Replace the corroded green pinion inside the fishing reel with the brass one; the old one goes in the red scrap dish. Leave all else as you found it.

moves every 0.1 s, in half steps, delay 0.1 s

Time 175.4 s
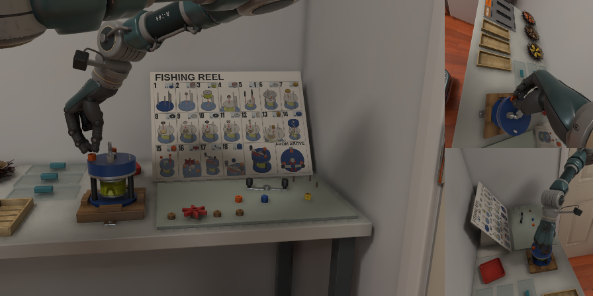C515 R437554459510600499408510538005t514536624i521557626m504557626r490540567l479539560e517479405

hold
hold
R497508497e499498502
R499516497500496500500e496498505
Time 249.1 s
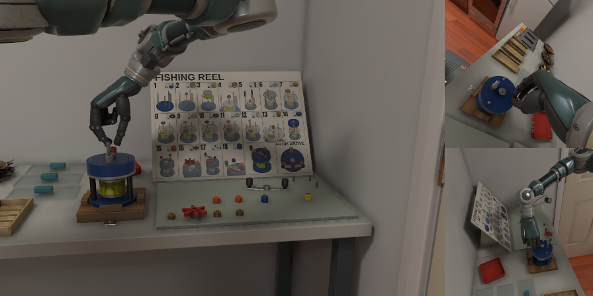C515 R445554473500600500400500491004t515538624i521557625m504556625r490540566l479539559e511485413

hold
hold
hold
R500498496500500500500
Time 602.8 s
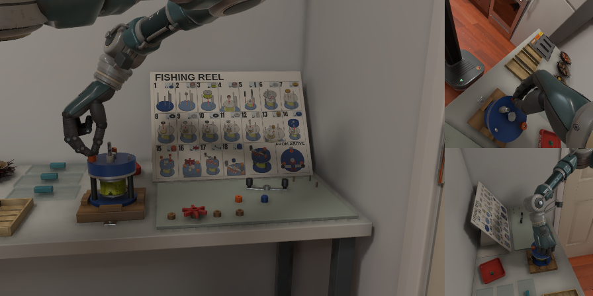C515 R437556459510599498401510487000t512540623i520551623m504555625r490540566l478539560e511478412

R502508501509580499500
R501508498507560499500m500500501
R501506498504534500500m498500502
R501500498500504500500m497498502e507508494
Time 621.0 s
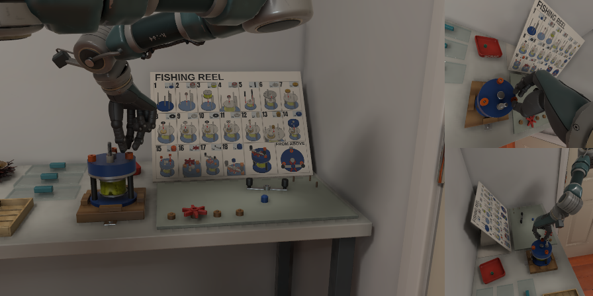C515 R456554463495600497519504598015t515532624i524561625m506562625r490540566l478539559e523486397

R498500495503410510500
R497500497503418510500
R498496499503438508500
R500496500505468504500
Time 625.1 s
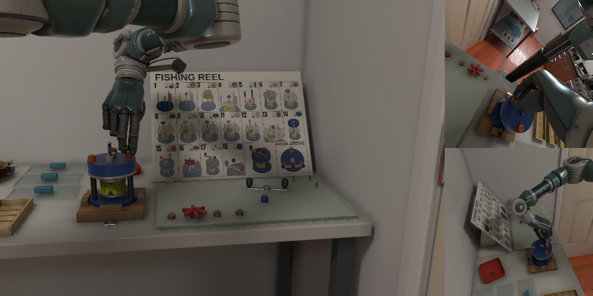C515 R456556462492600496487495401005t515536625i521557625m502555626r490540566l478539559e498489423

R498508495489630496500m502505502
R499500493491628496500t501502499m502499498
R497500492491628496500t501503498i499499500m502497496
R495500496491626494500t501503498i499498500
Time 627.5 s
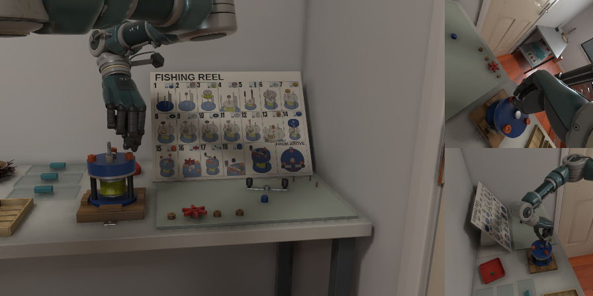C515 R456554463491599496570504429004t514537624i521557626m505554622r490540566l478539559e495488425

R498498499509374504500e511432489
R496498499511374504500
R497496497511372504500
R496500494509372506500
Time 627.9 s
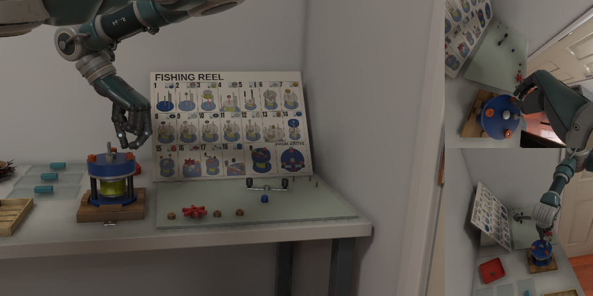C515 R456554463491600496599509511004t514537624i521557626m505554622r490540566l478539559e501478421

R497500497510374506500e573492437
R497498497510374506500
R496498494510374506500
R498498495510376506500
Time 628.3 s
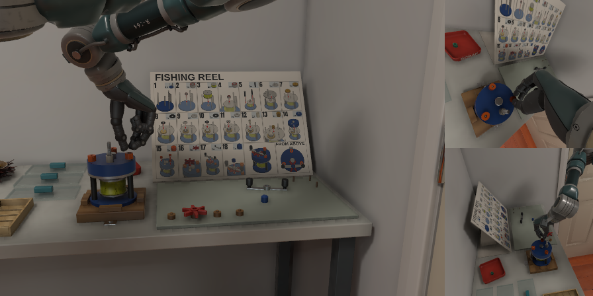C515 R456554462491600495553509584004t514537624i521557626m505554622r490540566l478539559e516478406

R497500497510380506500
R499500497510396506500
R500502500509412506500e531510444
R500502500507424505500
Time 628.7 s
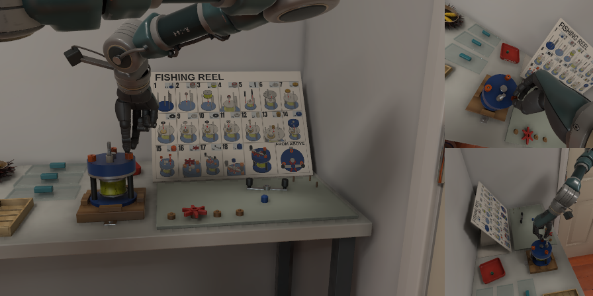C515 R456554462492600495481504598004t514537624i521557626m505554622r490540566l478539559e526482391

R499500502507450505500
hold
hold
R499500497500500500500
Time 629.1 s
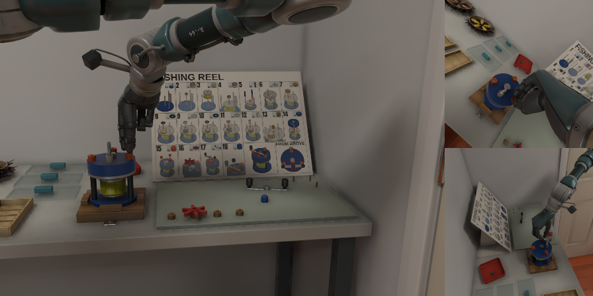C515 R456554462491600496460500592004t514537624i521557626m505554622r490540566l478539559e528483388

hold
hold
Rm499502504
hold
R499498497
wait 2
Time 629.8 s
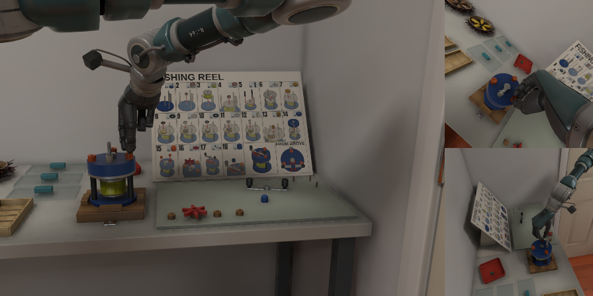C515 R456554462491600496460500592005t514537624i521557626m504556626r490540566l478539559e528483388

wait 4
R497508497
R496514499498504499500
R496512499496522499500
R496504499496544499500m500499499e495510513
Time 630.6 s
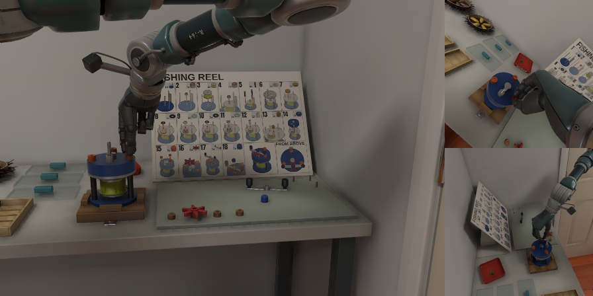C515 R456556463491600495465501594005t514536624i521557626m504556626r490540566l478539559e527483389

R497504497495568496500t500501500i501500500
R497504497493588495500m500498499
R496502499491604494500t501502499
R497502501490616494500i500499499
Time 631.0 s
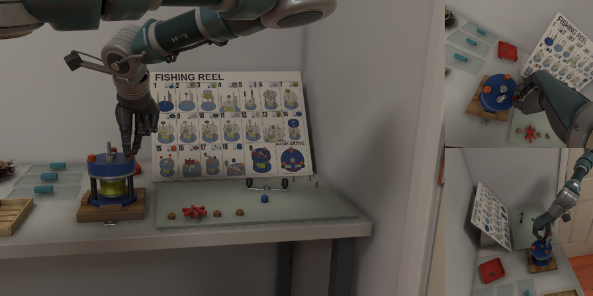C515 R456556463491599496521506598005t514536624i522557626m504556625r490540566l478539559e523484398

R497502501490624494500t502503499m501498500e422492598
R500502500490628492500i499500500
R501500498490628492500t502501500i499501501m500501500
R499500497489626491500i499502501
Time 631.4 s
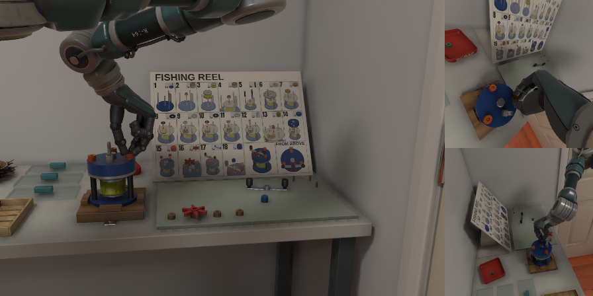C515 R456556463491599496588510547005t514536624i521557625m504555625r490540566l478539559e508483416

R499502497488626493500t502503500i499501501m499501500e431498554
R501502498488626493500t502504501e432476546
R501500496490628494500t503505501i500498500e443474535
R501500496490628494500t503505500i501496499m500498501
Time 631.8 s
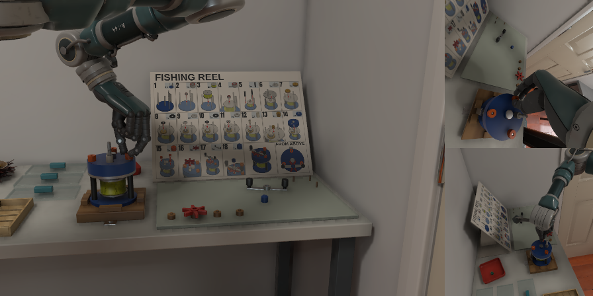C515 R455557463491599496592507462007t515536626i520559627m503557625r490540566l478539559e495480425

R501502496490628494500
R501504496490626494500t501500497i501497498m501498499
R500504494490626494500t501497496i500499499e511524494
R500502494489626496500t501495495i500500498m502498497
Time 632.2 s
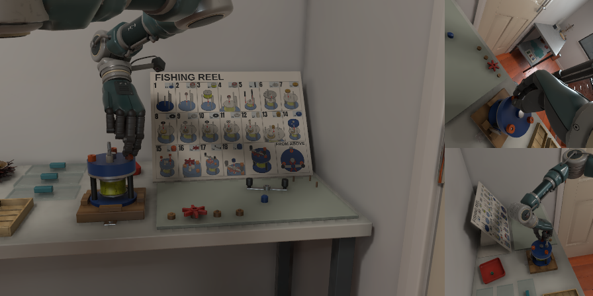C515 R456557463492600496530499405006t515535624i522557625m504556625r490540566l478539559e494485426

R500500496489628496500t502499495i499500498
R498500495489628496500t501502500i499500499
R497500497491628494500t500503503i499500501m499498499
R497500497491628494500t500502504m498497500
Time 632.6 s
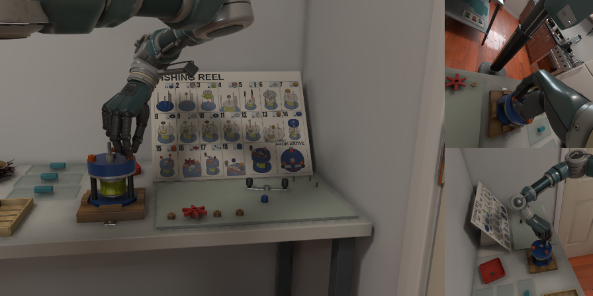C515 R456557462492600496445492417007t517535622i521557624m505556624r490540566l478539559e505488418

R497500497491628496500t500503503i500500501m497497501
R498502499491628496500t500503502i501499501m497494501
R495506502489624496500t500501500m499493499
R496504499490618494500m501494499
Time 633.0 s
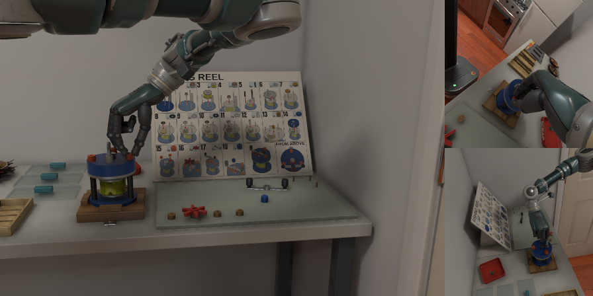C515 R456557462492600496401492488005t517536625i521558626m502554626r490540566l478539559e520488402

R495502496493602497500t498501498i500498499m503497497e543488431
R497498497496566499500t498504498i499497498m503500497
R497496497t498506498m503503498
R497486497502492501500t499508498i498497498m503503498
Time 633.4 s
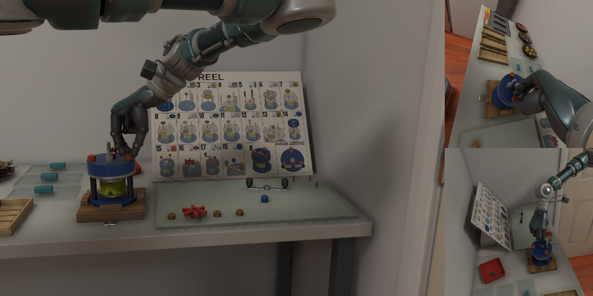C515 R456557462492600495407494536007t516534624i521557625m505556625r490540566l478539559e525486393

R499480497504462501500t499510497
R499484497506426502500
R499494497509396504500t499496502i501502502m497498502
R498498499510378506500e437506587
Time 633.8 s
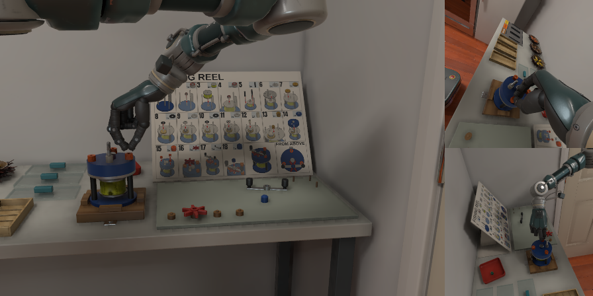C515 R456554462492600496401492491000t514541623i520555624m506557624r490540566l478539559e520487401

R498498499510372506500
R498496499509372506500
R499498497509372504500
R501498498511372504500
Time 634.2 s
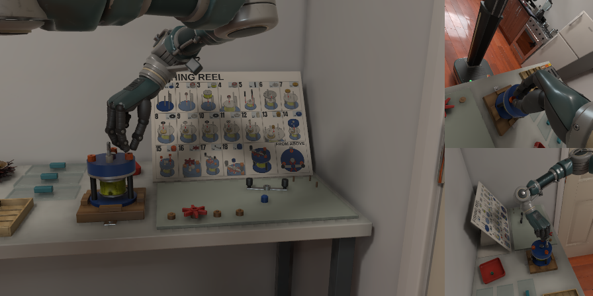C515 R456554462491599496445492417004t514537625i521557626m504555625r490540566l478539559e506488418

R500498500511372504500
R500498500510372502500
R498498499510370502500e449460529
R497498501512370503500e463438517
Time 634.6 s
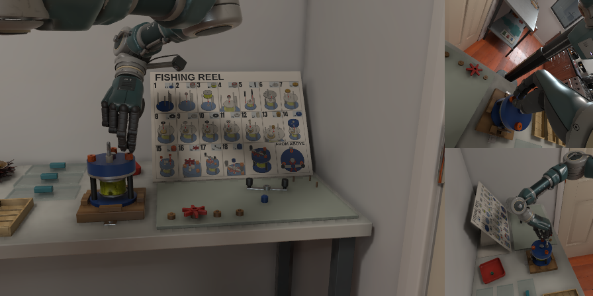C515 R456555462491599495530499405004t514537625i521557626m504555625r490540566l478539559e494485425

R500496500512372503500
R498498499511372504500
R499500497509372504500e516474487
R498498499509374506500
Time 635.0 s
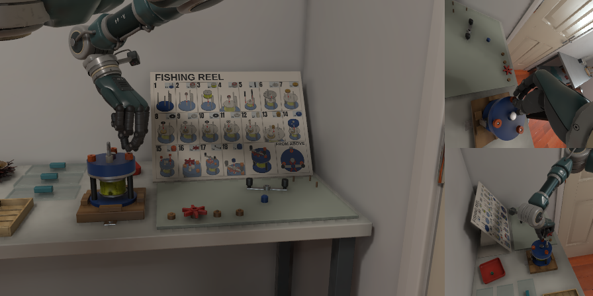C515 R456554463491600496593507465004t514537625i521557626m504555625r490540566l478539559e494476425

R496498499510374506500
R495498496510374506500
R496500494511372504500
R495498496510372506500
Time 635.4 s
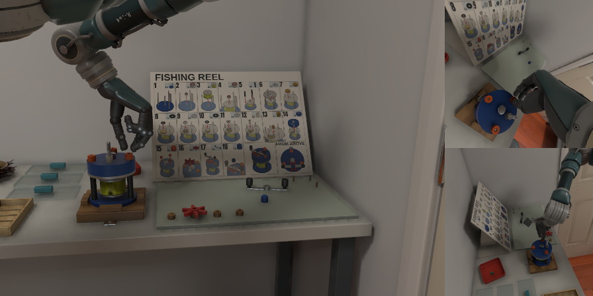C515 R455554463491600495585510551004t514537625i521557626m504555625r490540566l478539559e506473416

R495500496510374506500e592536410
R497498497510376506500
R500500496510380506500
R499500497510394506500
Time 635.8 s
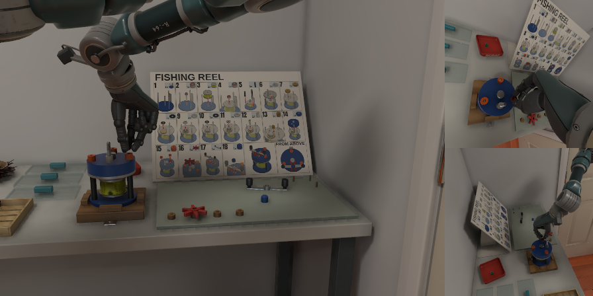C515 R455554462492600494515507599004t514537625i521557626m504555625r490540566l478539559e522480397

R499502497510410506500
R500504500509422506500
R502502501505448504500
R502500501503478503500
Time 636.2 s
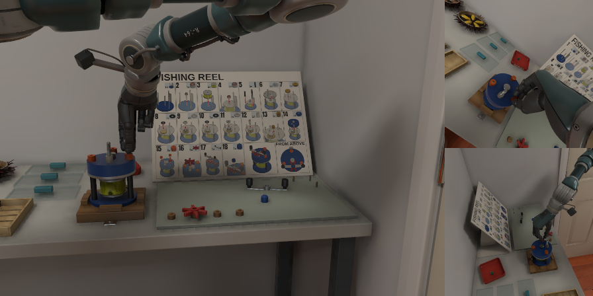C515 R456555462492600496462501592004t514537625i521557626m504555625r490540566l478539559e527482389

hold
hold
hold
R497508497
R497514497498504499500
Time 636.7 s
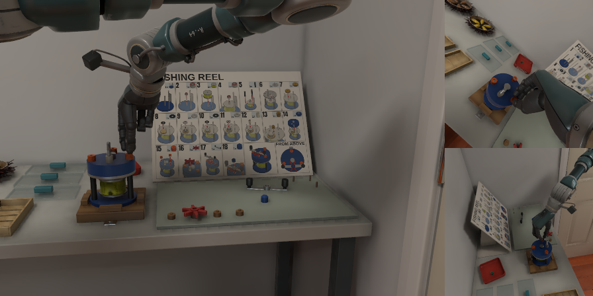C515 R456555462491600496460500592004t514537625i521557626m504555625r490540566l478539559e528483388

R497512497496520499500
R497504497496542499500t500500499
R497504497495570496500i501500499m500501500e490522524
R496504499493590495500t501501499
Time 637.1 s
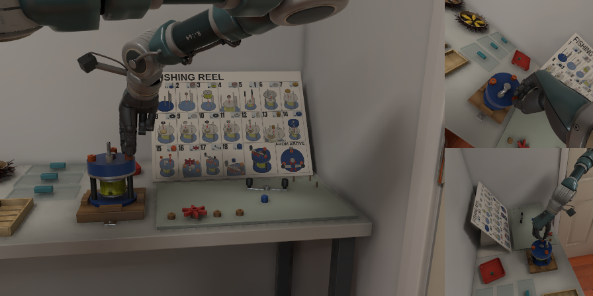C515 R455556462491600496478502598005t513537624i521557626m504556625r490540566l478539559e526484391

R496504499491604494500t502501499i501501499
R497502501490616494500t503501500i500501500m501498499
R497502501490624494500i499501501m501497499
R498502499490628492500e417496594
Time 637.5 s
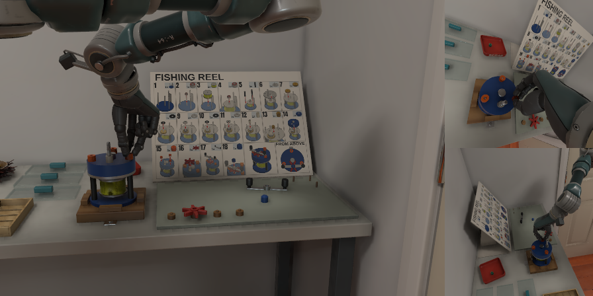C515 R455557463491599496550509586006t514536624i522558625m504556625r490540566l478539559e516485407

R498502499490628492500t502501501i499499500m499499500
R498500499489626491500i500497500e423502568
R499502497488626493500t502503501i500496499m499499500
R501502498488626493500t503504500i500495499
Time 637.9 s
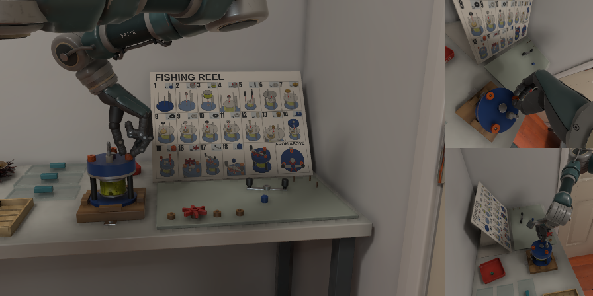C515 R455557463491599496596510526007t514535625i521558626m504556625r490540566l478539559e504485419

R501502496490628494500t503505499i500495498
R501502496490628494500t504505498i500495498m501497499
R500502496490628494500
R500504496490626494500
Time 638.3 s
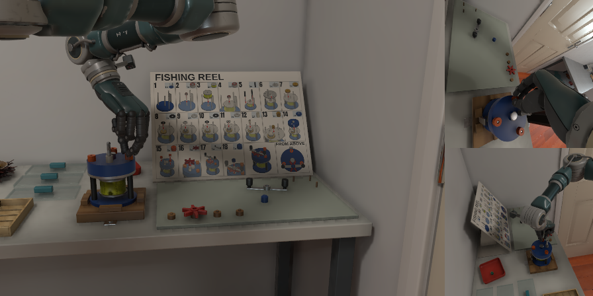C515 R456557463491600496575504434004t515537625i521555625m504556626r490540566l478539559e495491425

R500504496490626494500
R498504495489626496500e513458494
R498504495489628496500
R500502496490628494500t500501500i499503501m500501500
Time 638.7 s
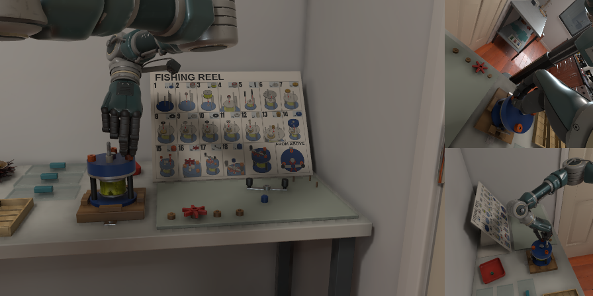C515 R456557462491600496509497400004t517536625i521555625m504555625r490540566l478539559e497491424

R499504493489628496500i499505501m500502500e568504450
R498504495491628496500t499500500i499506502m500503500
R496504494491628496500i499505502
R496504494489628496500i500502501
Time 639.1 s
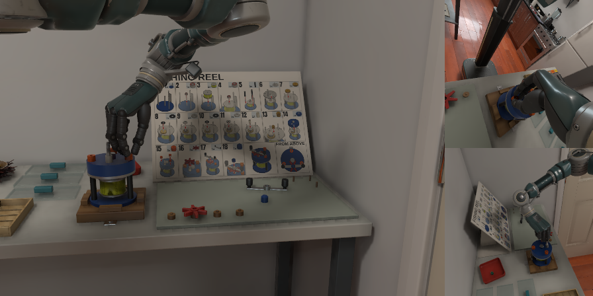C515 R456557462492600496421491439008t516536625i520560626m504558626r490540566l478539559e513487411

R495502496489624496500i501496499m500497500
R497500497491618496500t500502499i501496499m500494500
R495498496493602497500t500503498m500492499
R495498496496564499500t500505498m500492498
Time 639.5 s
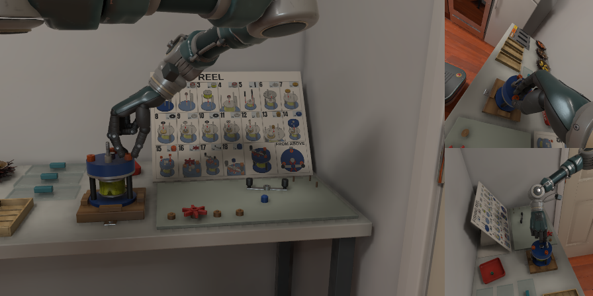C515 R456557462492600495402493518008t516535625i521560627m504556626r490540566l478539559e524486395

R496494499t500506498m501492497
R499486497502492501500t500508499m501493496
R499478497504464501500t500510499m501495495
R500484496506426502500t498500501m500504500
